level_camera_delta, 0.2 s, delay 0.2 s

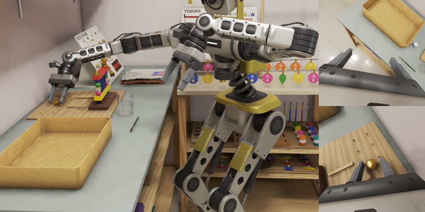R -479 557 1861, -23 73 -64, -94 0 34, 47. L 30 355 1335, -54 81 -24, -40 0 92, 110. Base. Camera 591, -1 31 95, 100 4 0

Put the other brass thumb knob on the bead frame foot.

R500500500500500500469 L500500500 B500500500
